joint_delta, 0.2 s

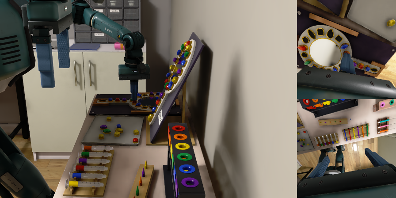R joints 134 72 -98 124 -58 110 -123, 301 -294 1121, 0 0 -100, 0 -100 0, 110. L joints 90 66 -106 109 -96 75 -39, 418 320 844, 1 0 -100, -99 -13 -1, 0. Torso joints 363. Base. Camera 458 -885 1290, 1 94 -35, 100 -1 1

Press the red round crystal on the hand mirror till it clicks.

L498501499500498497500500
